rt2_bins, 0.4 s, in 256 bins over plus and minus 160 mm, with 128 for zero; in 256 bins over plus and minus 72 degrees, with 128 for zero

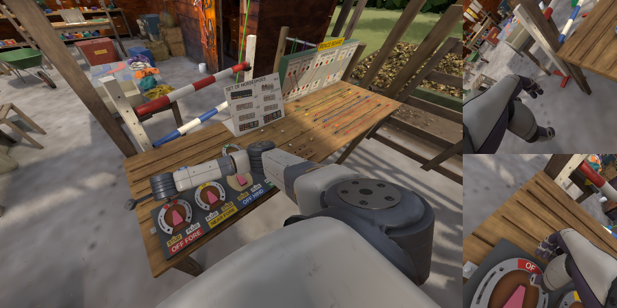R 498 14 915, -12 2 -99, 99 1 -12, 35, tips 15 22 124, 21 72 126, 4 72 125, -13 72 122, -28 74 109. L 530 400 1147, 0 0 -100, -94 34 0, 67, tips 15 -6 124, 24 -87 126, 6 -88 125, -10 -41 66, -22 -39 60. Base. Camera 115 -43 1523, 55 -37 -75, -55 -83 0

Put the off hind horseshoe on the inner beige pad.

0 183 89 135 127 126 122 155 128 128 128 128 128 128 128 128 128 128 128 128 128 128 128 128 128 128 128 128 128 78 128 128 128 128 128 128 128 128 128 128 128 128 128 128 128 128 128 128
